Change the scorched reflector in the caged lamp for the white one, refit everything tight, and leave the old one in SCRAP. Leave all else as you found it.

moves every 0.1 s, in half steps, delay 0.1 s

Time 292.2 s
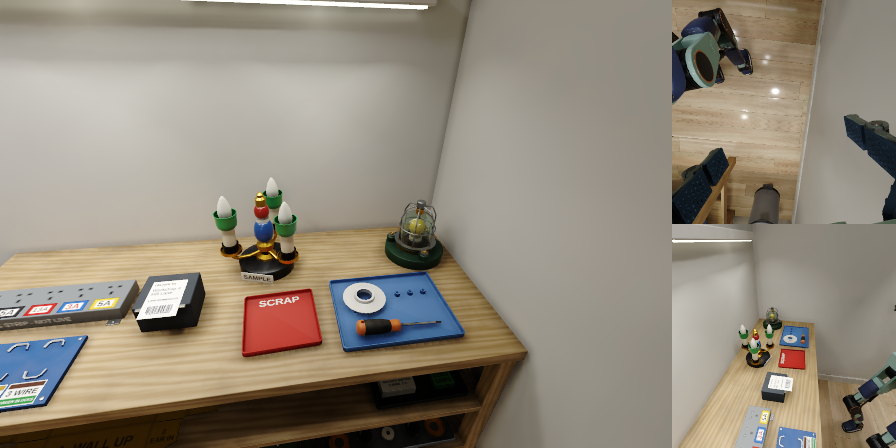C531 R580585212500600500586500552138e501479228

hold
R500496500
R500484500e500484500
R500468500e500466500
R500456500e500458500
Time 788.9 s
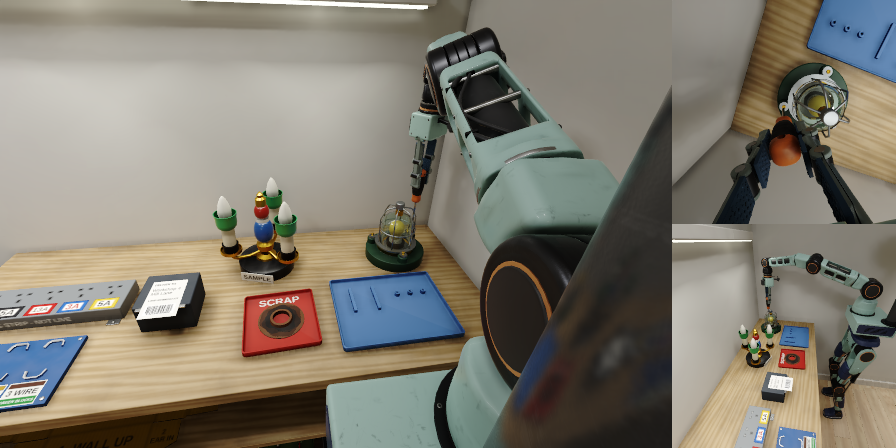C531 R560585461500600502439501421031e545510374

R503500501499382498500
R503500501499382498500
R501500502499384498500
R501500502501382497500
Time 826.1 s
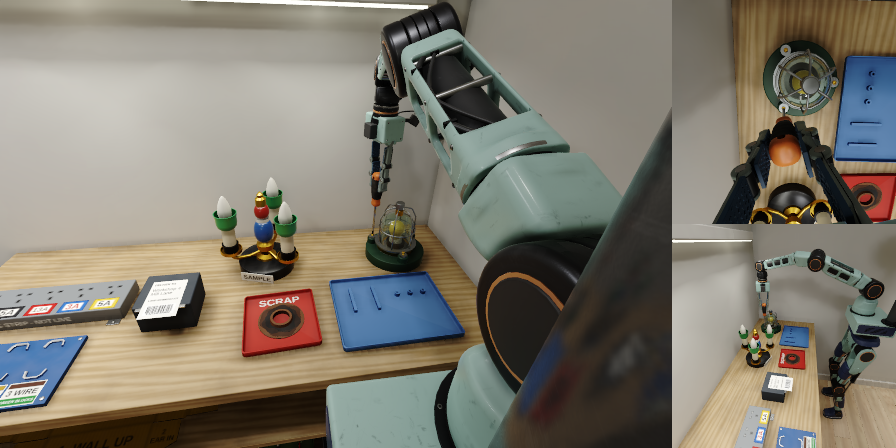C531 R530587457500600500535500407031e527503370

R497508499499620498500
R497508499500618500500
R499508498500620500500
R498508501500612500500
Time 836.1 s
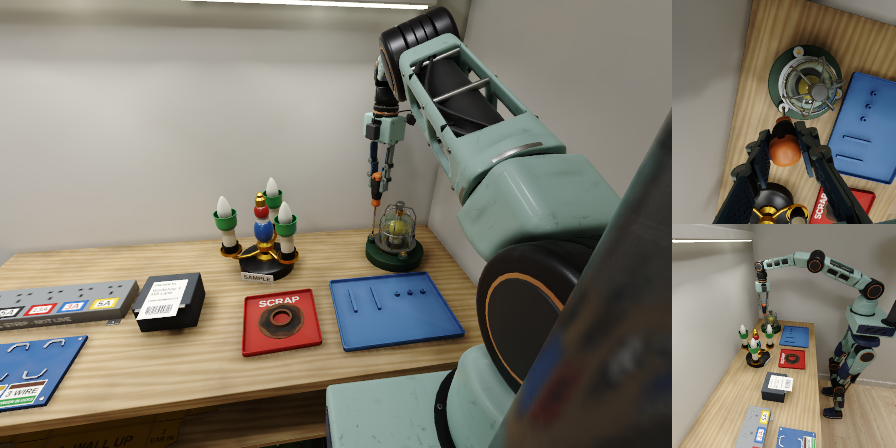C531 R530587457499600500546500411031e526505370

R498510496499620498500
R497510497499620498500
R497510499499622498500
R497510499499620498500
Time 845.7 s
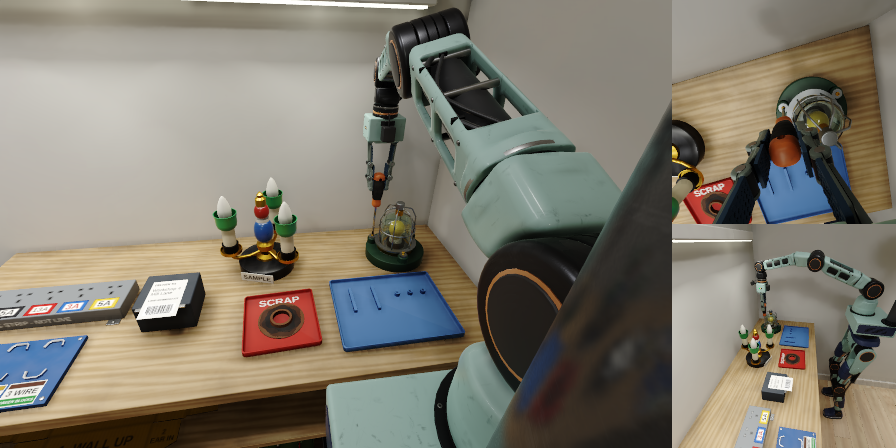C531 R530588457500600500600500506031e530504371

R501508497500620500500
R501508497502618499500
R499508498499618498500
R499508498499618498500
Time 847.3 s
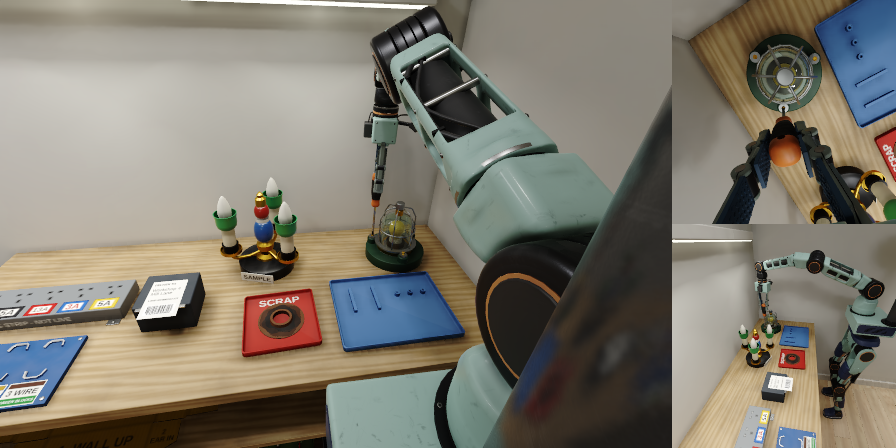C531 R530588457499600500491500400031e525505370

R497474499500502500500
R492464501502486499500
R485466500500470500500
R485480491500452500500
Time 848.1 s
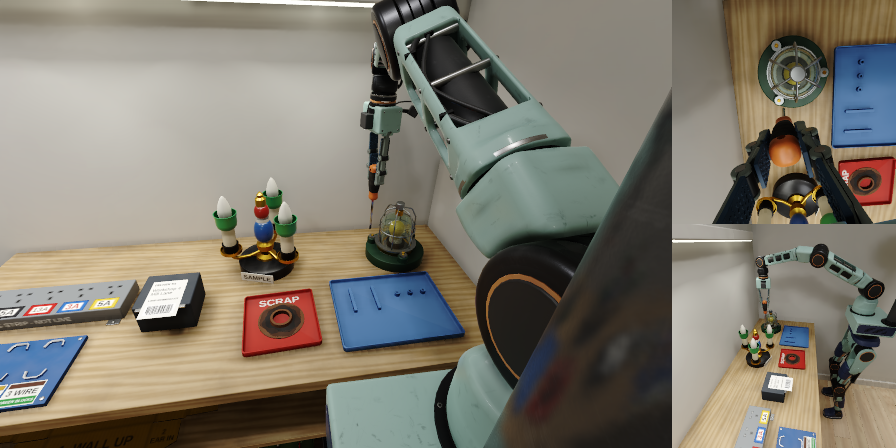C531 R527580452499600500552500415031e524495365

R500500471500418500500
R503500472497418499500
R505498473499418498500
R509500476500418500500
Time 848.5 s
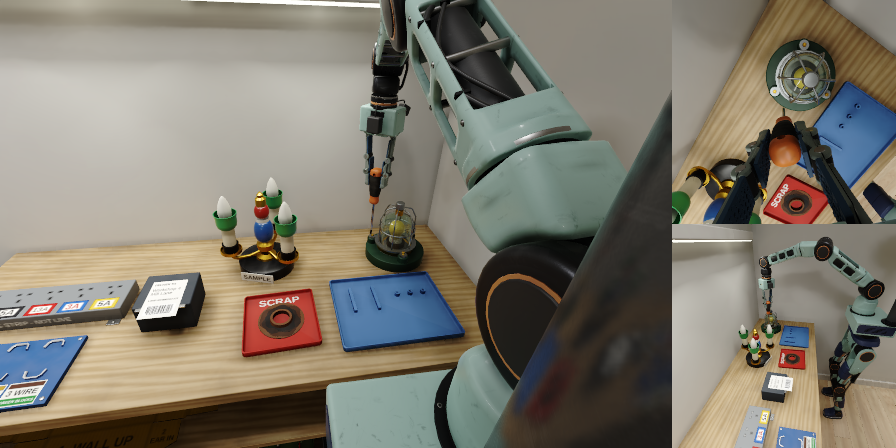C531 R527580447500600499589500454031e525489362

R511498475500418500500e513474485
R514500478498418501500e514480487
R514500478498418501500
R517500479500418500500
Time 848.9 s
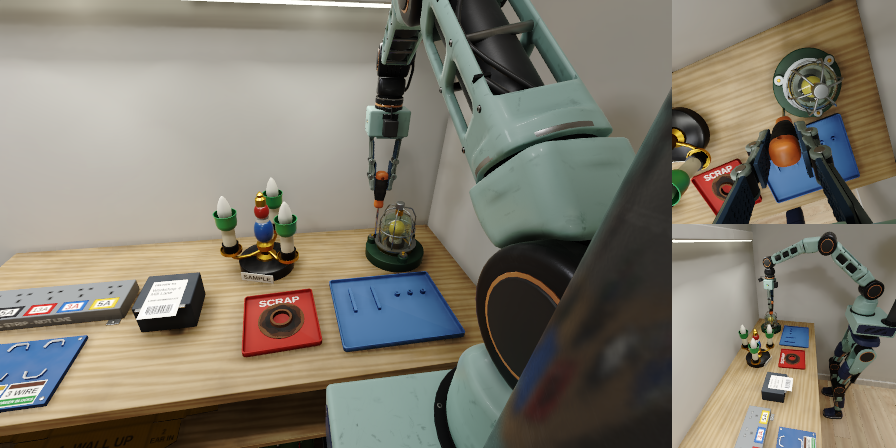C531 R530580441500600499598500522031e529482358

R518498476500418500500
R516498477500418500500
R516500477500418500500
R516500477500418500500
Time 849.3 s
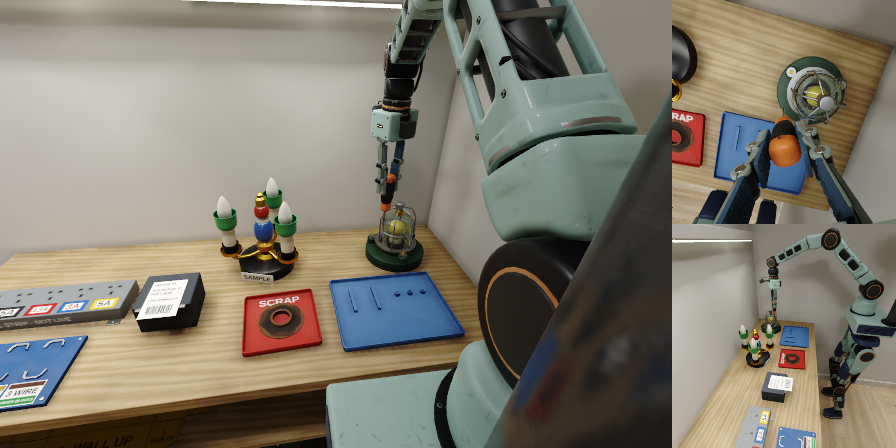C531 R534580436500600500566500575031e535477355

R517500479499420498500
R520500482499418498500
R521498484500418500500
R523498487500420500500
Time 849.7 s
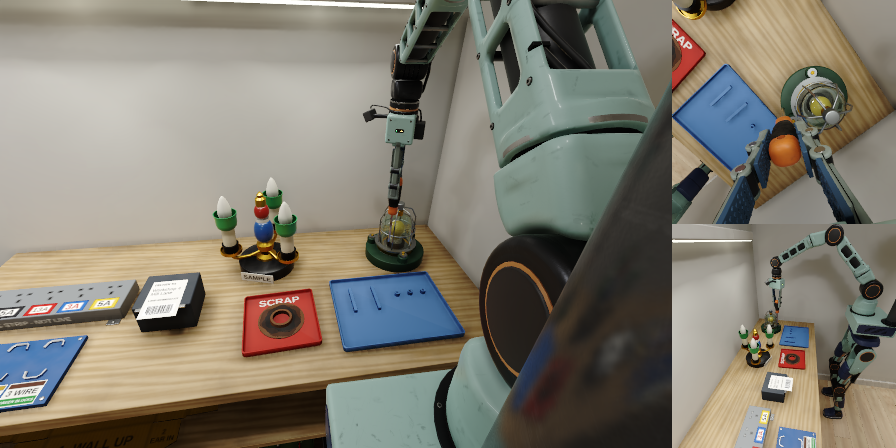C531 R538580433501600500518500598031e539474353

R525500488500418500500
R525500493500418500500
R527500492500420500500
R527500492500420500500
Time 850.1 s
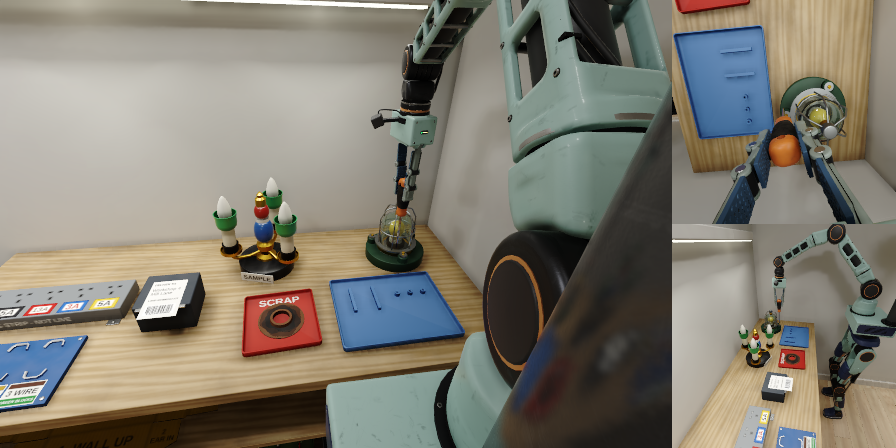C531 R543580431500600500457500590031e547473351

R524500496500424500500
R520502500500436500500
R513508505500454500500
R506512513500474500500
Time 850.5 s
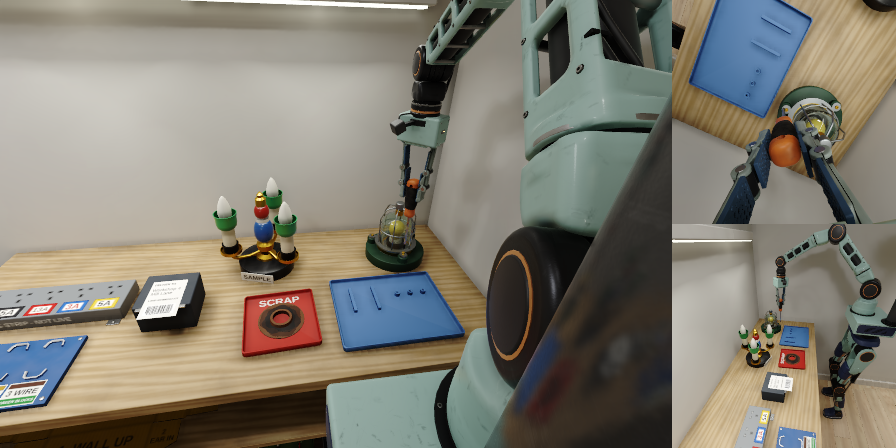C531 R548581430500600501418500557031e554473350

R500512515
R499510512500498500500
hold
R501500502
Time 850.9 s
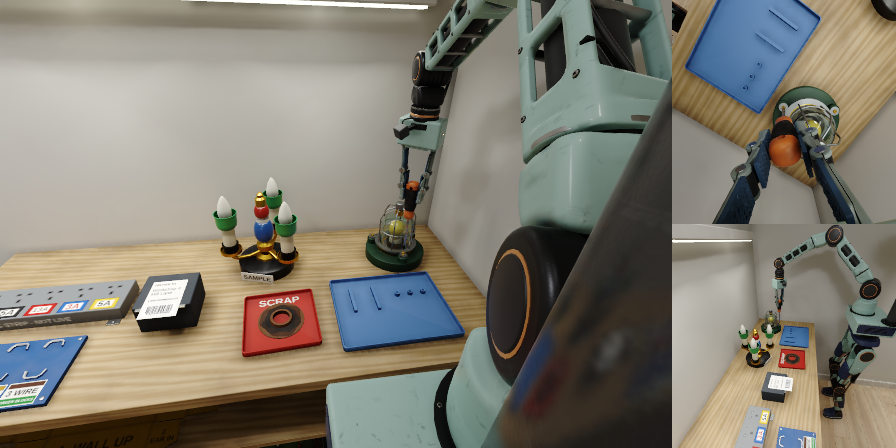C531 R548583433500600500414500550031e555475353

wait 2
R501506502499500498500
R501512502
R501514502
R500512500
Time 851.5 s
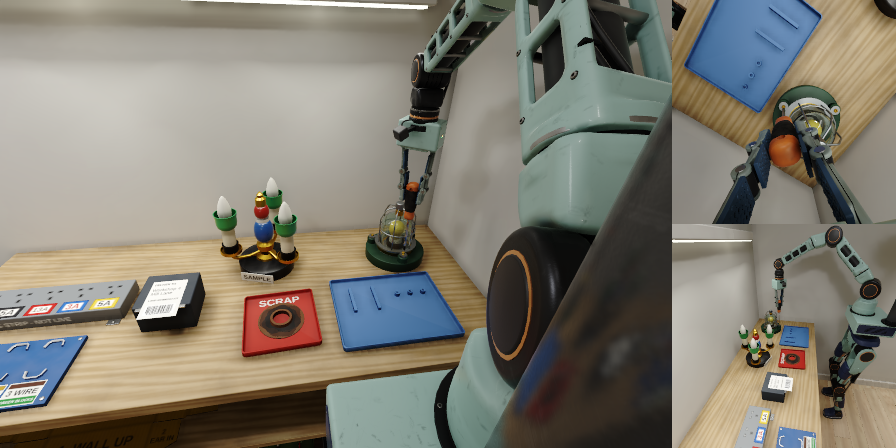C531 R548585433500600500414500550031e555476354

R499512498
R500512500500508500500
R501512502500550500500
R501512502500594500500e468500506
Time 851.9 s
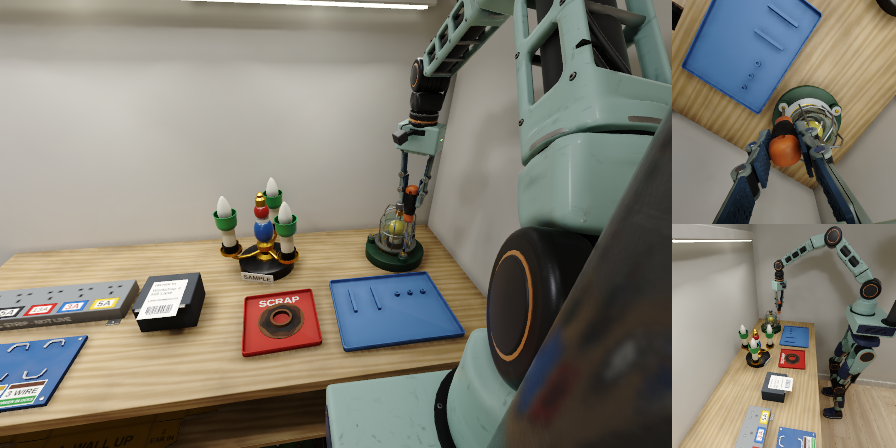C531 R548586433500600500415500552031e555477354

R499512503500616500500
R499510503502618499500
R501510502502618499500
R502510504500620500500
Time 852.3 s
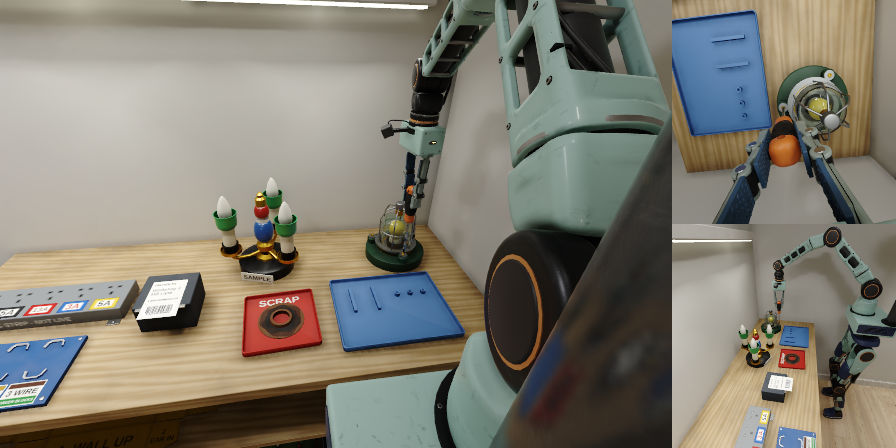C531 R549587433500600500477500597031e548477355

R502510504500620500500
R501510502502618499500
R502510499502618499500
R503510501502620499500
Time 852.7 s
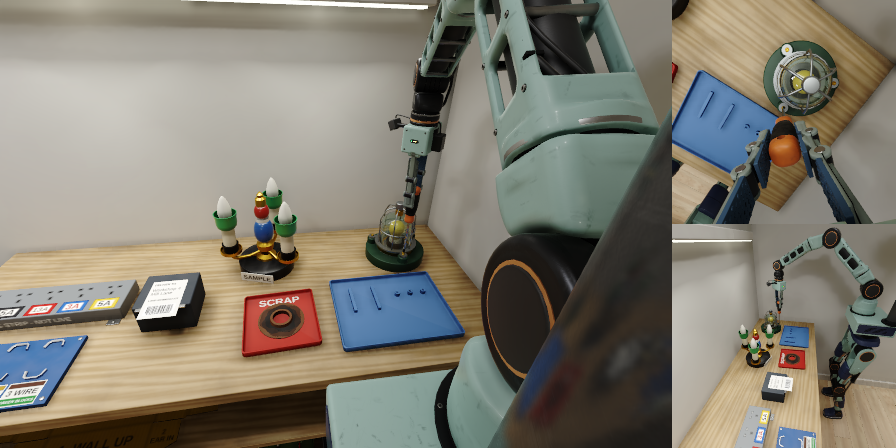C531 R549587434500600500561500579031e542477355

R501510502500618500500e460510505
R500510500500620500500
R500510500501620497500
R499510498501618497500
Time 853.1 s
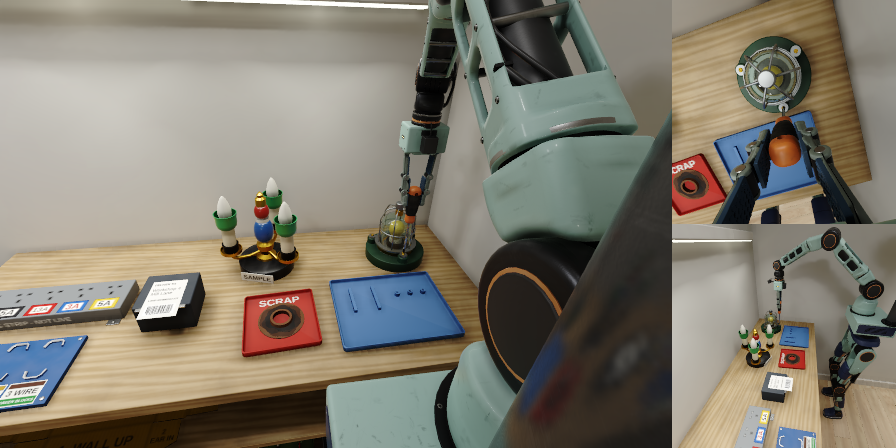C531 R550587433500600500600500501031e535479356

R502510499502618499500
R501510497502620499500
R499510498502618499500
R497510499499620498500
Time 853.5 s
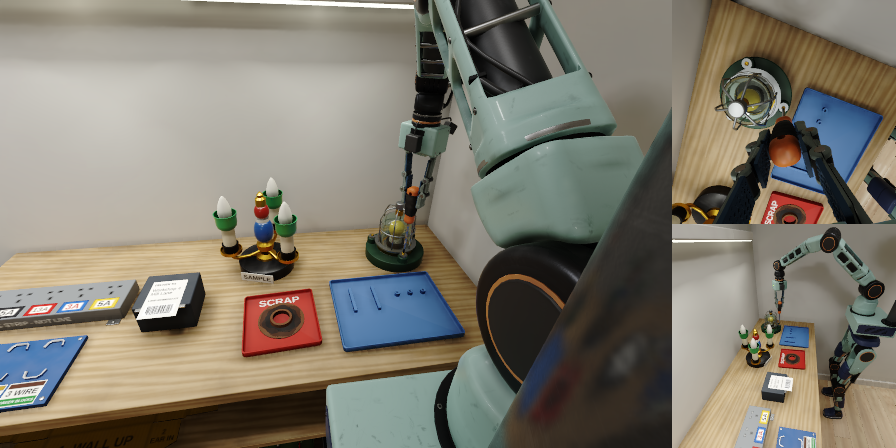C531 R550587433500600500555500417031e526480356

R498512501499622498500
R497512499499618498500e459522506
R497512499502620499500e458522504
R497512499501620497500
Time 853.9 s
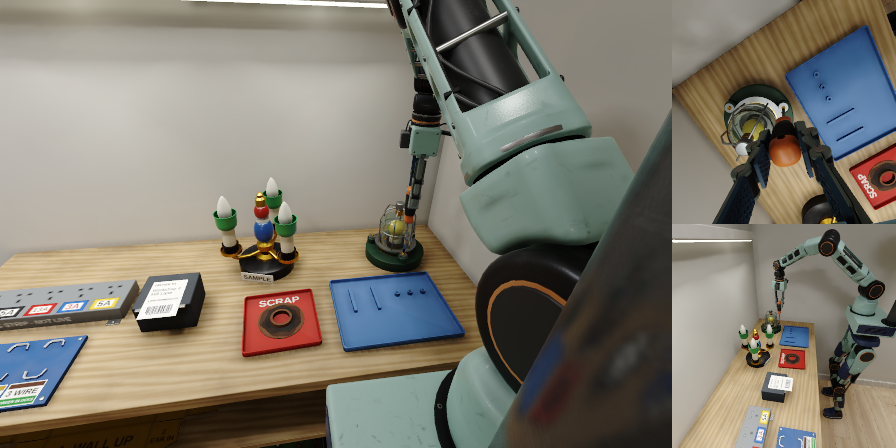C531 R550587433500600500469500405031e519484357

R496512500499620498500
R498512501499612498500
R498512501499570498500
R498512501499524498500
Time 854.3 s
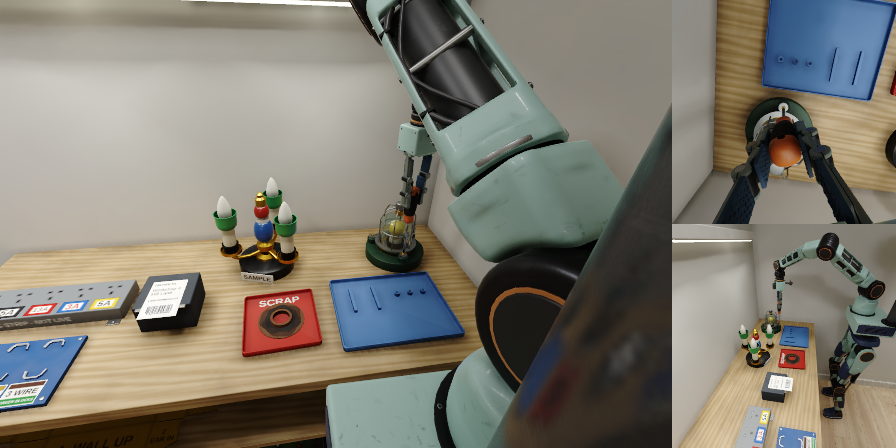C531 R549587433500600500412500453031e514487357

hold
hold
R500500500
R500492500500492500500
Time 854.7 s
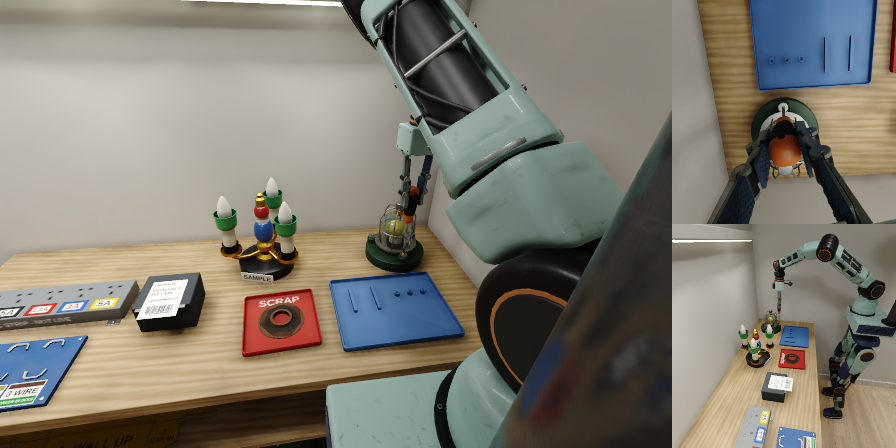C531 R549587433500600500407500462031e513488358

R502490499500452500500
R502492499500406500500
R503498501500386500500e524482496
R503498501500384500500
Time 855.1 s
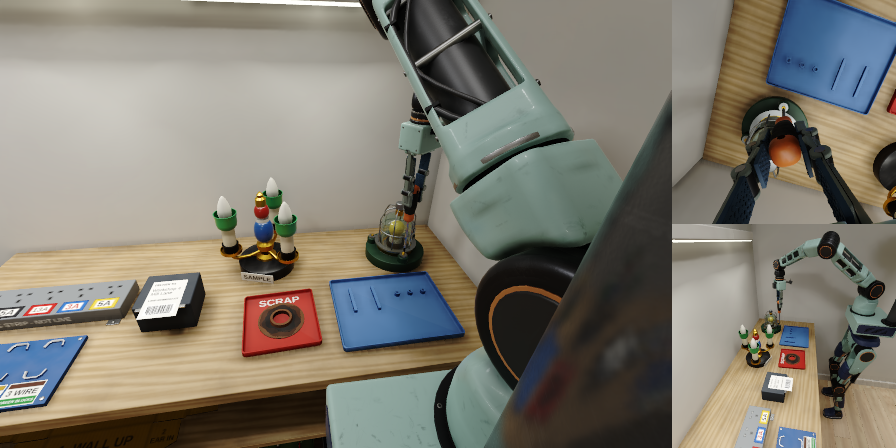C531 R549585433500600500435500424031e516485357

R503498501500382500500
R503498501500384500500
R501500502500384500500
R501500502500382500500
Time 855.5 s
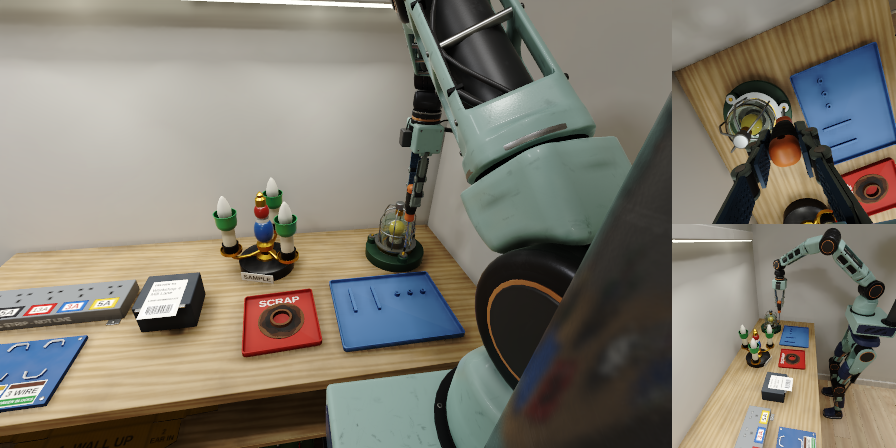C531 R550585433500600500517500402031e523481356

R501500502500382500500
R501498502500382500500
R499500503500382500500
R499500503500384500500e524494500
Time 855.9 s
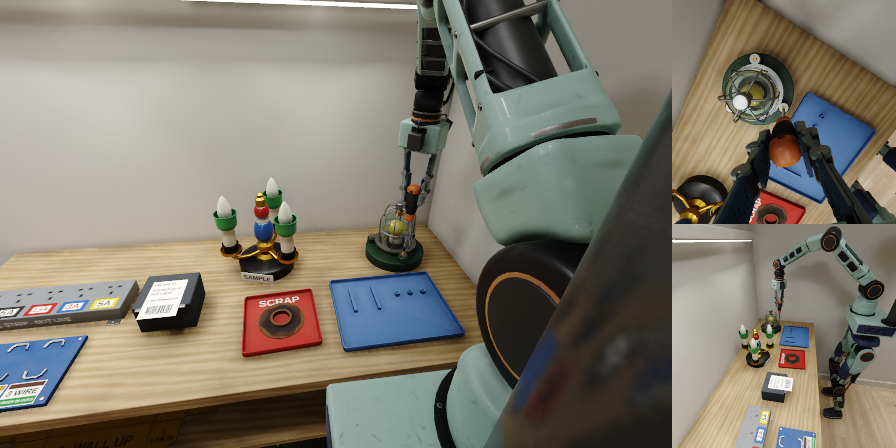C531 R550585433500600500588500452031e530479355

R499500503499382498500
R498500501499382498500
R498500501500382500500
R498498501498384501500
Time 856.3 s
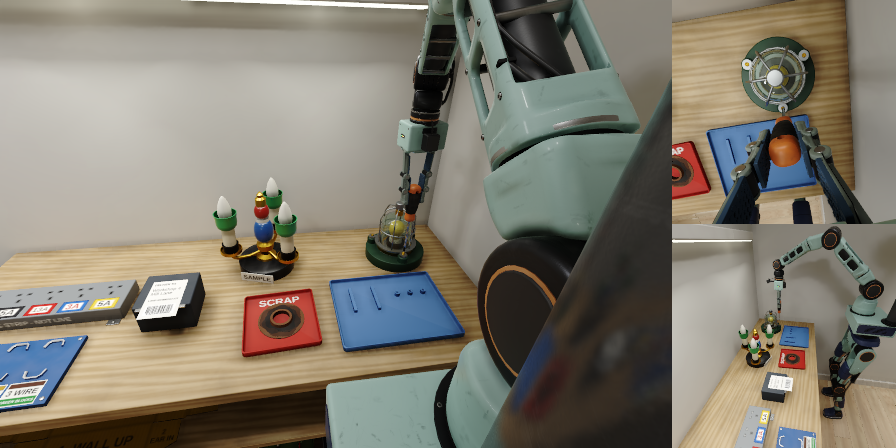C531 R549585434501600500587499548031e538477355

R497498499500382500500
R497500499500382500500
R497500499500382500500
R497500499500382500500
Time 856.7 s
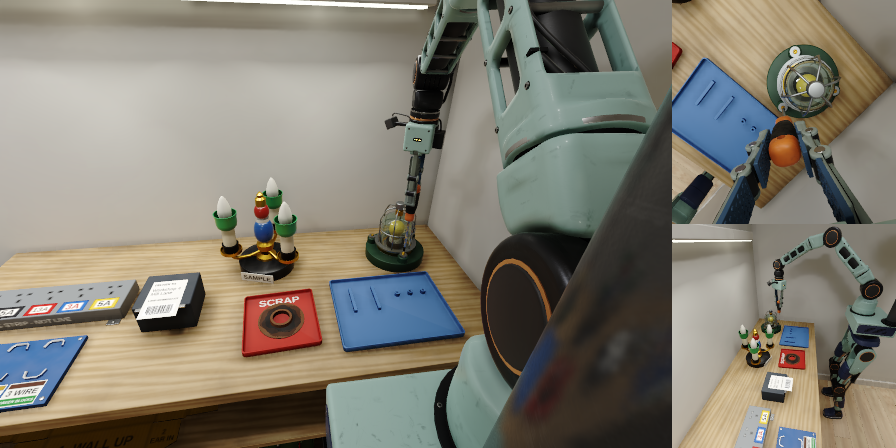C531 R549585434500600500528500596031e543476355

R497500499500382500500
R499502498500392500500
R499510498500432500500
R499518498500484500500
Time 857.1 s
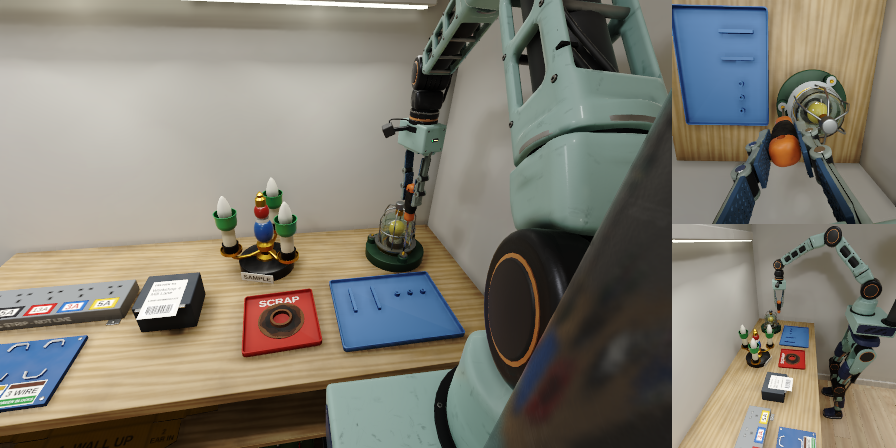C531 R548586433500600500449500586031e550476354

R500514500500546500500e479506507
R501510502500594500500
R500510504500616500500
R501510502500622500500
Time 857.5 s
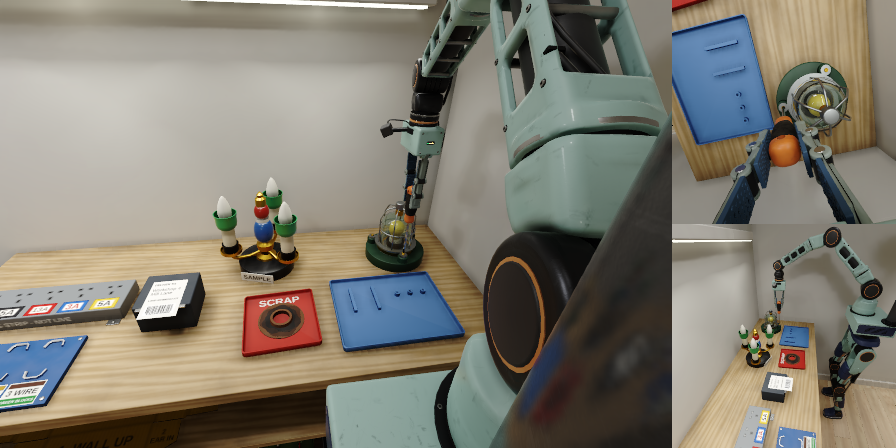C531 R549587434500600500499500600031e546477355

R501510502502622499500
R501510502502622499500
R501510502500620500500
R503510501500620500500
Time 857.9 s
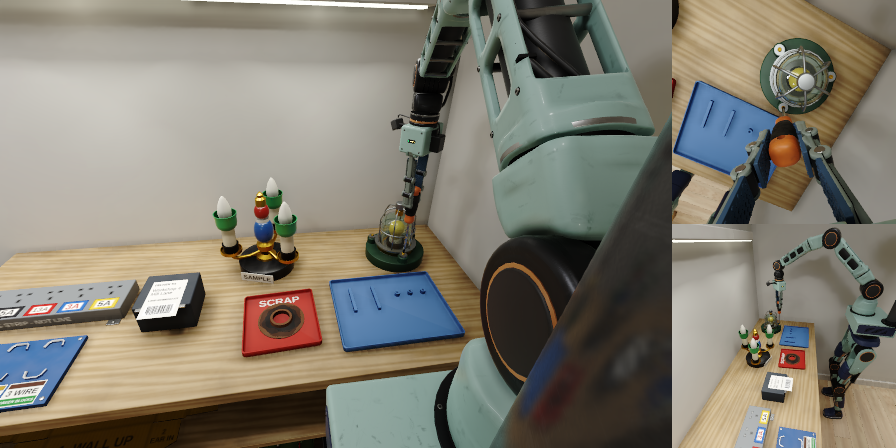C531 R549587434500600500570500571031e541478356

R502510499502620499500
R502510499502620499500e460506503
R502510499502620499500
R500510500502620499500
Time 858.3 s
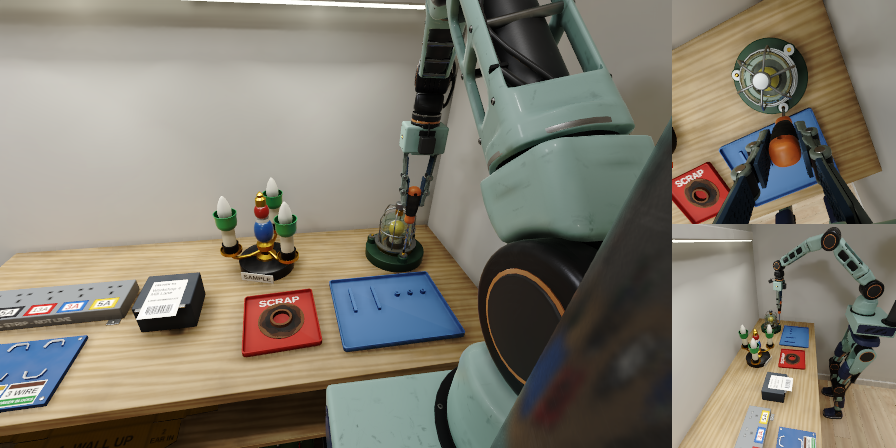C531 R550587433500600500598500479031e532479356

R500510500502620499500
R500512500500620500500
R500512500500622500500
R497512499501620497500
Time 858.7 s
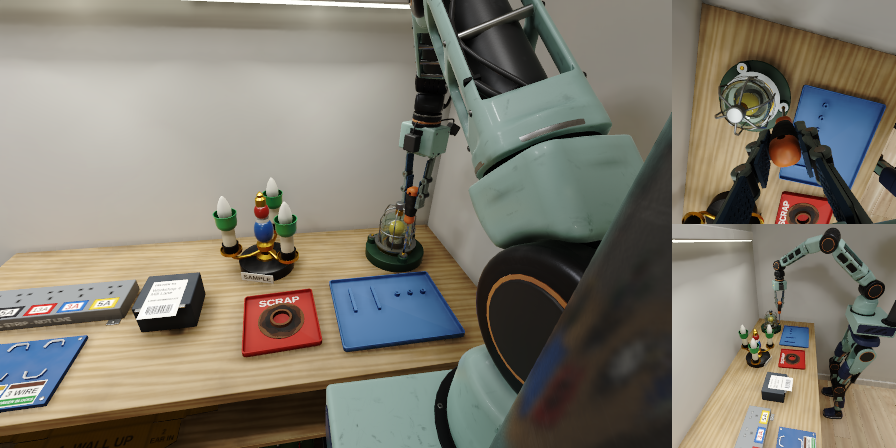C531 R550587433499600500545500411031e526481357

R497512499501620497500
R497512499499622498500e458522504
R497512499500622500500e458526504
R497512499499620498500
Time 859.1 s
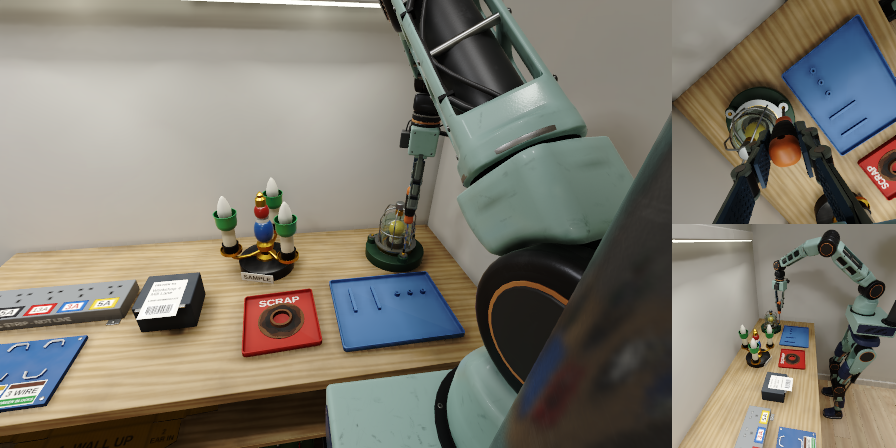C531 R550587433499600500459500409031e518485357

R496512500499622498500
R496510502499612498500
R498500501499570498500
R498492501499518498500
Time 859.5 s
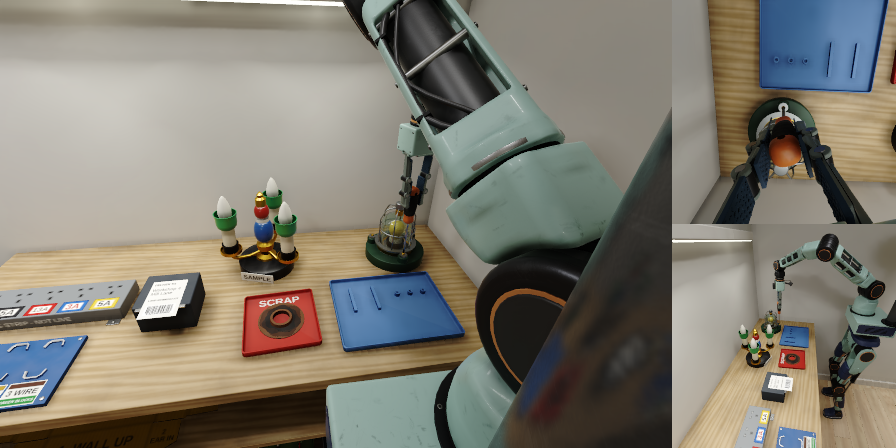C531 R549587433500600500409500458031e514488358

R500490500500456500500
R502492499500408500500
R504496500500386500500
R503498501500384500500e525482497
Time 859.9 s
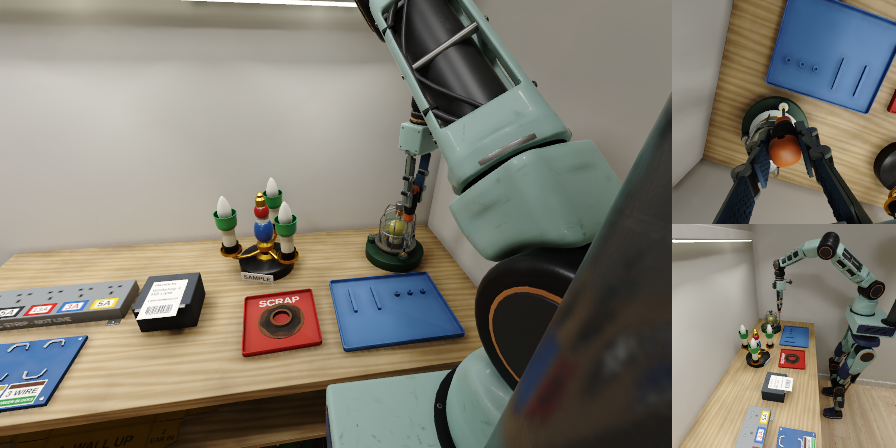C531 R549586432500600500443500418031e517485356

R503498501500382500500
R501500502500384500500
R503500501500382500500
R501498502500382500500
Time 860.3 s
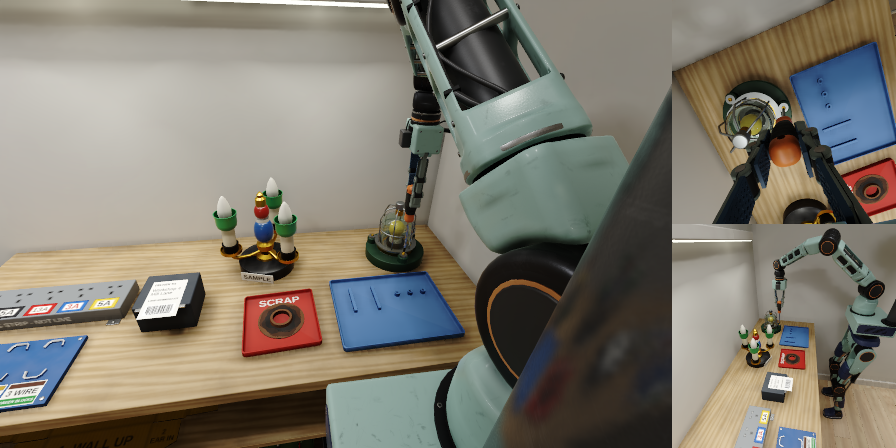C531 R550586433500600500529500404031e524481356

R501498502500384500500
R500498504500384500500
R499500503498384501500
R499500503500384500500
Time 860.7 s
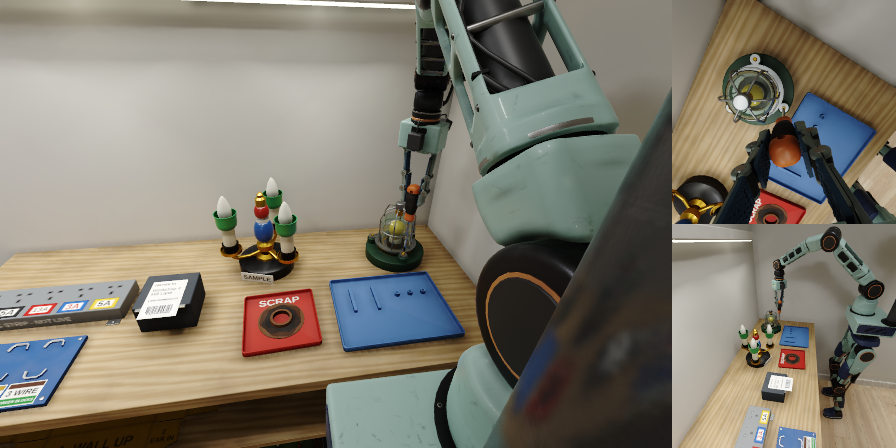C531 R550585433500600500588500452031e529479355

R498500501500382500500e525494497
R498500501500382500500
R498500501500382500500
R498498501500382500500
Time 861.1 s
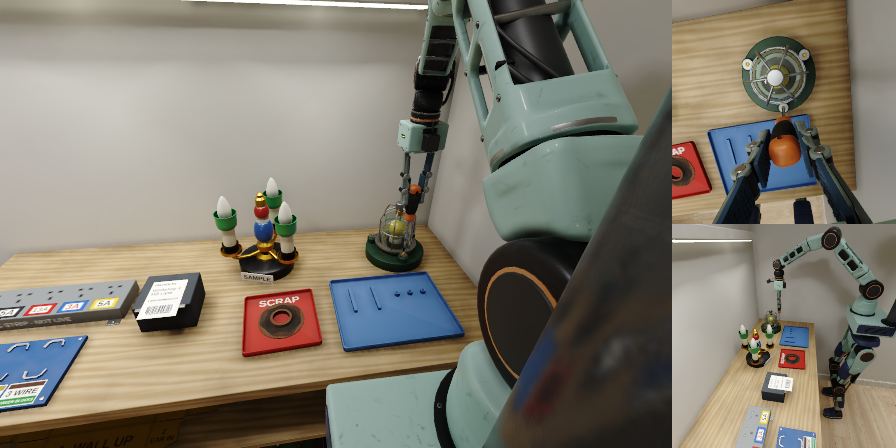C531 R549586434500600500592500538031e536478355

R497498499500382500500
R497500499500384500500
R497500499499382498500
R497500499499384498500
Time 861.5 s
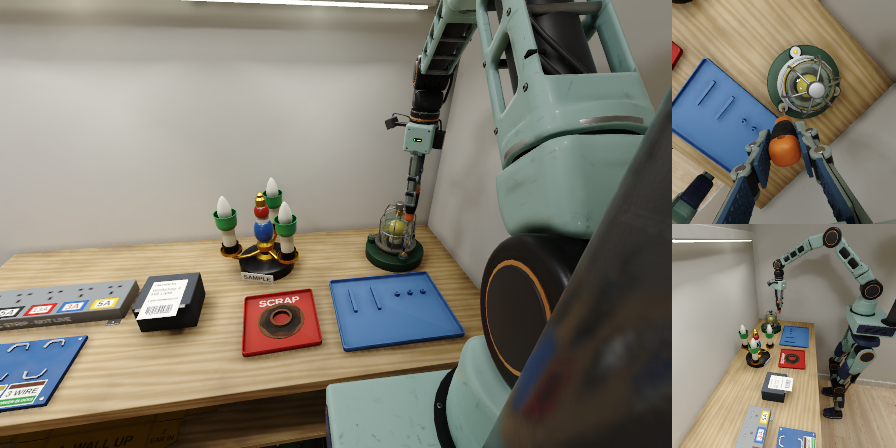C531 R549585434500600500517500598031e544476355

R497500499500382500500
R499500498500390500500
R501500497500430500500e513498499
R499500498
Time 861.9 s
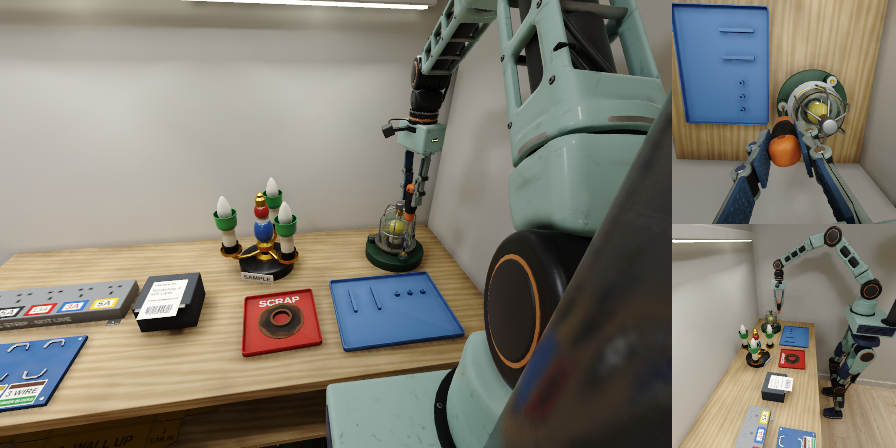C531 R548585433501600500449500586031e549476354

hold
R500500500500500500500
hold
hold
R500510500
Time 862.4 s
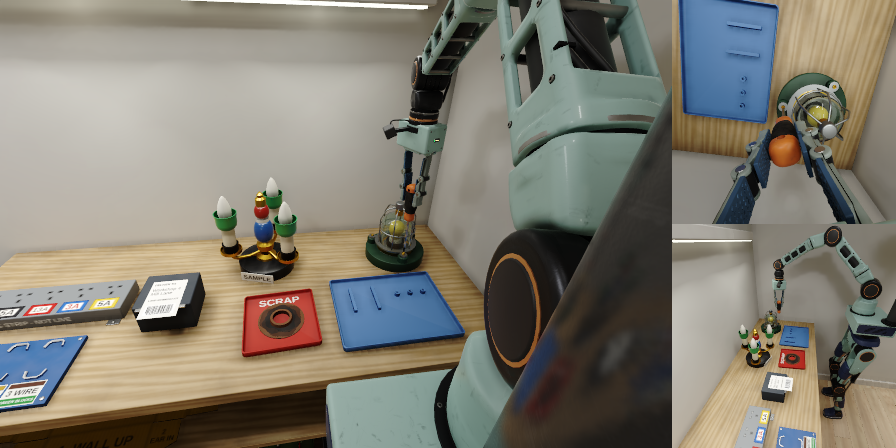C531 R548585433500600500445500584031e549476354

R500520500500508500500
R500516500500550500500
R501512502500594500500
R501510502500614500500
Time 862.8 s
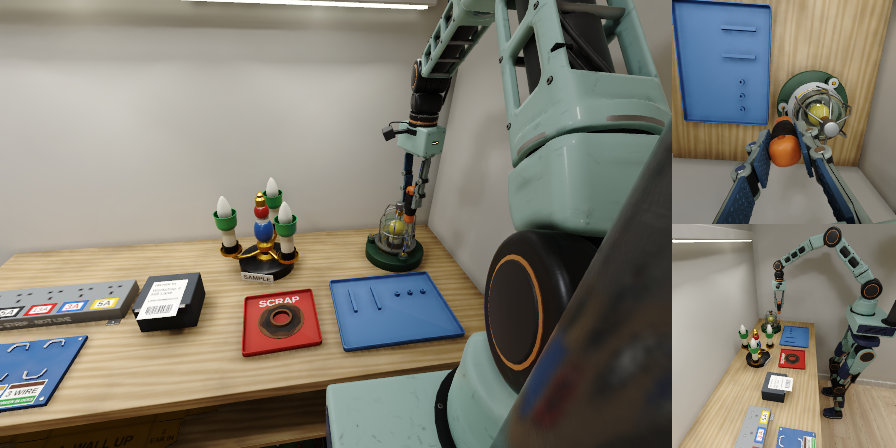C531 R549587433500600500468500595031e547477355

R501510502500618500500
R501510502500620500500
R501510502500620500500
R500510500502618499500
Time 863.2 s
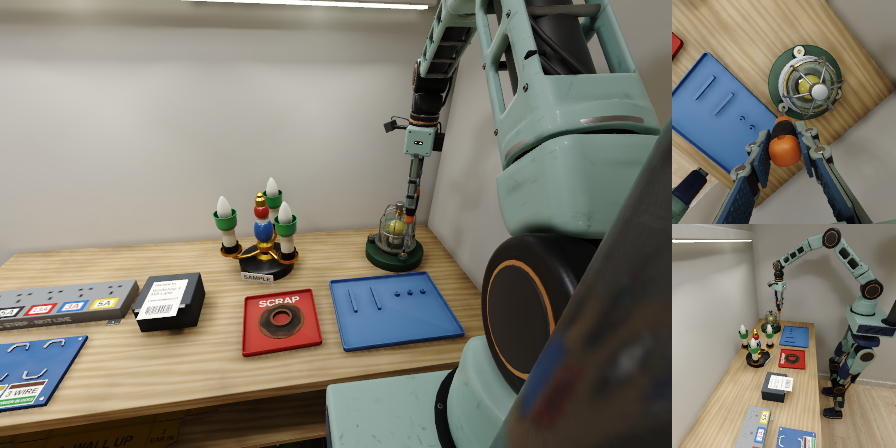C531 R549587434500600500543500590031e542477356

R502510499502618499500e461506502
R502510499502620499500e461508502
R500510500502618499500e464508503
R500510500502620499500e464508503
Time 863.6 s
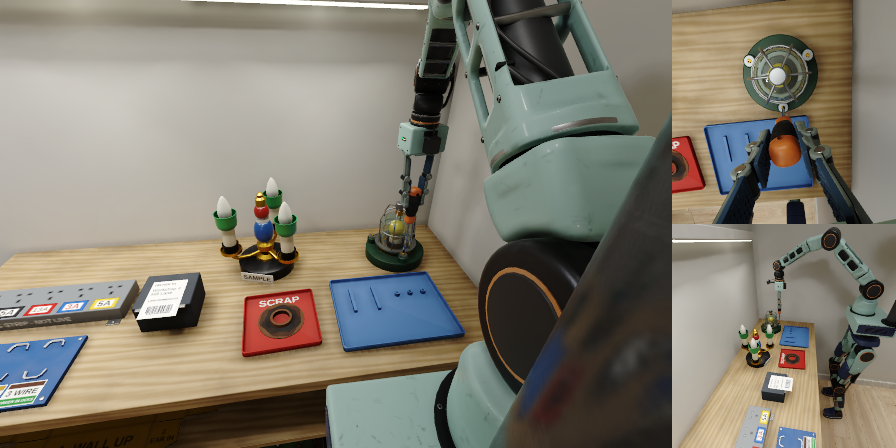C531 R549587433500600500597500523031e535479356

R500510500502620499500e464510503
R500510500502620499500e464512503
R499510498502620499500e464512503
R499510498502620499500e464514503
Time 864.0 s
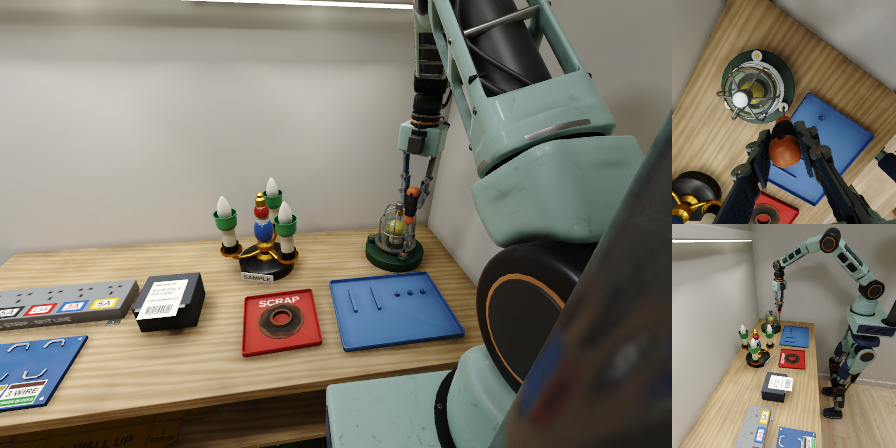C531 R550587433500600499579500439031e528480356

R499510498502618499500
R498510501500618500500
R498510501500620500500
R498510501499618498500
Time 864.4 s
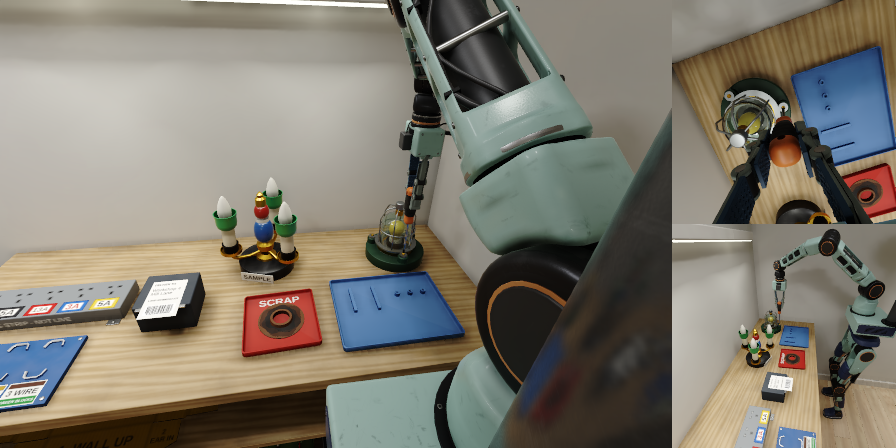C531 R550587433499600500491500400031e520484357

R497512499501620497500
R497512499499620498500
R498510501499612498500e465528505
R498500501499570498500e475518503
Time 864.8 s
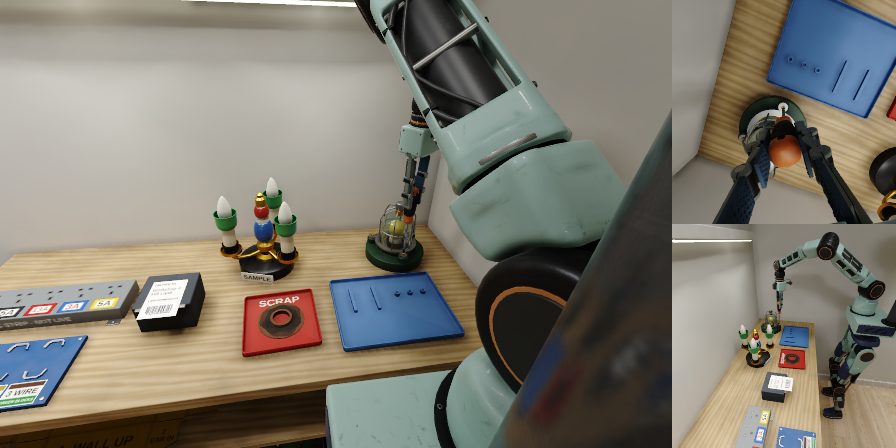C531 R549587433500600500423500436031e515487357

R498492501499518498500
R500490500499456498500
R502492499500406500500
R502496499500384500500
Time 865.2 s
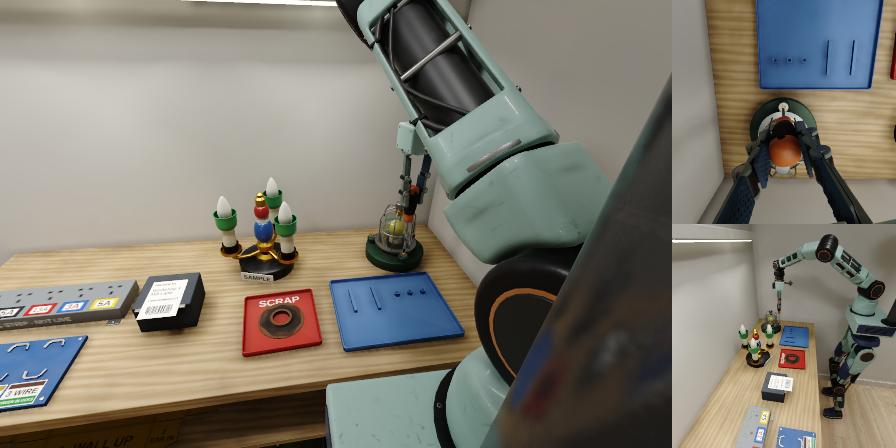C531 R549586433501600500420500441031e515487357

R504498498500384500500
R503500501500384500500e527482497
R503500501500382500500
R501500502500382500500
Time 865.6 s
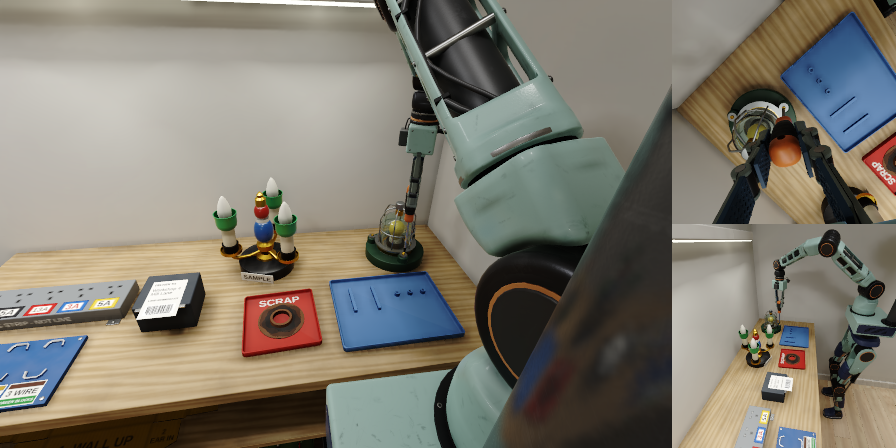C531 R550586433501600500495500400031e521482356

R501498502498382501500
R501498502498382501500
R501498502500382500500
R499500503500384500500
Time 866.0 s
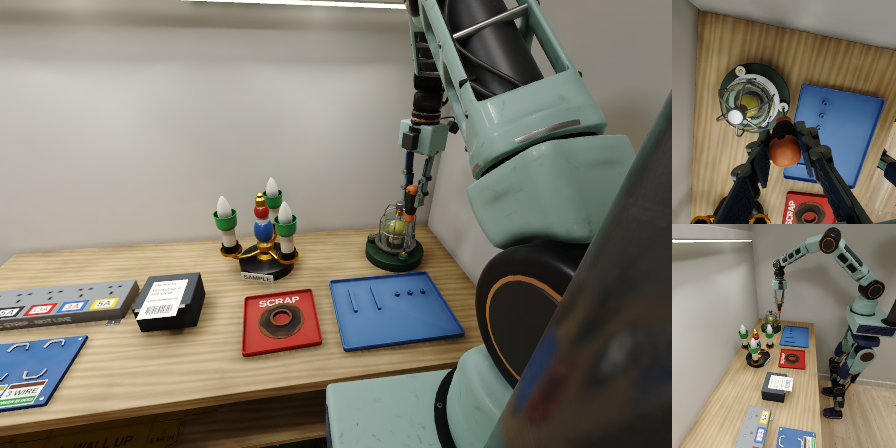C531 R550586433500600500575500434031e529479356

R498500501500384500500e524494500
R499500503500384500500
R498500501500384500500
R498500501500382500500
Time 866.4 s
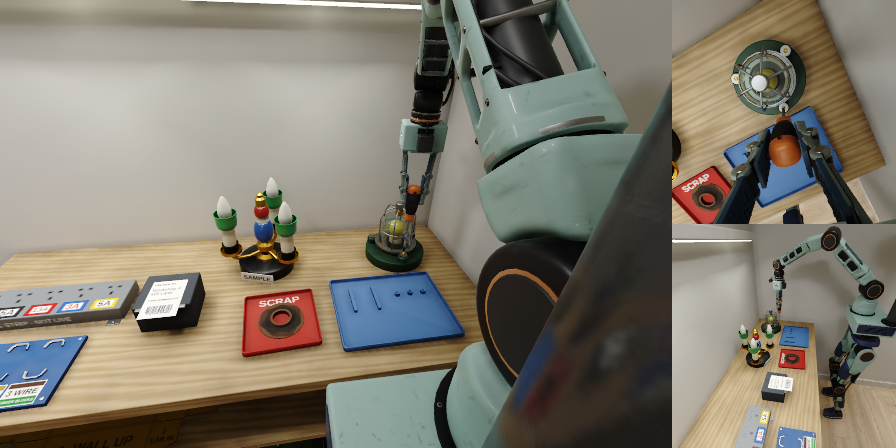C531 R549586433500600500600500506031e533478355

R498498501500382500500
R498498501500384500500
R498498501499382498500
R497500499499382498500
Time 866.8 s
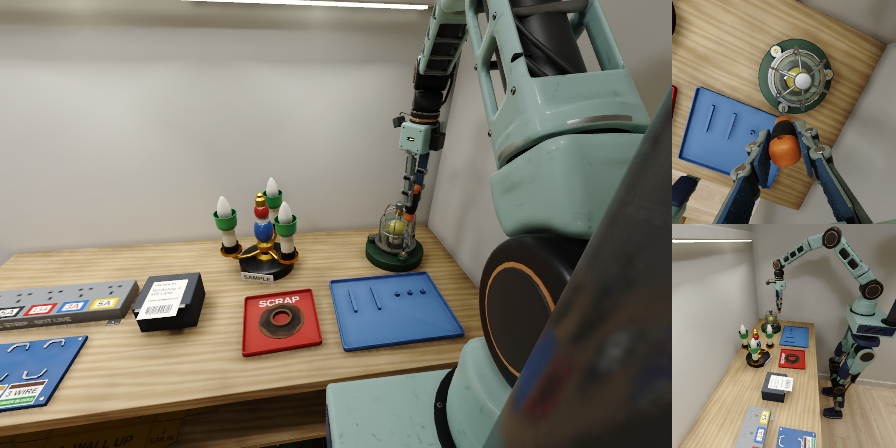C531 R549586434500600500558500581031e540477355

R497500499500382500500
R499500498500382500500
R499502498498392501500e523502498
R499510498498432501500
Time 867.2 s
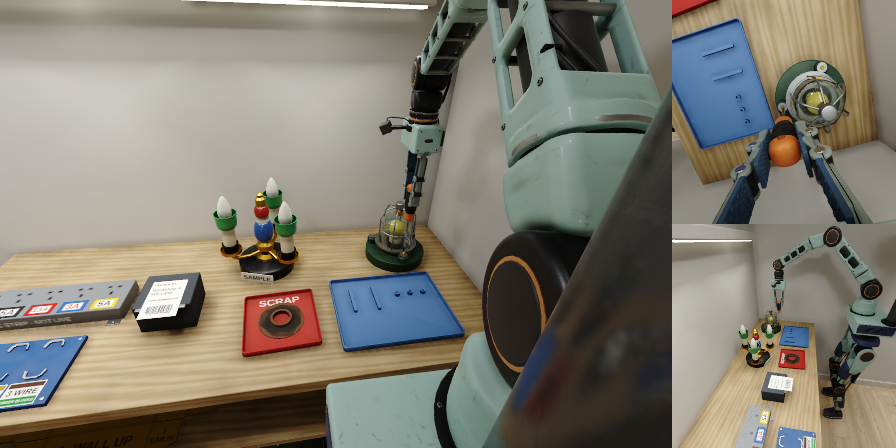C531 R549586433501600500463500593031e548476354

R500520500500484500500
R503514501502546499500
R501510502500594500500
R501510502500616500500
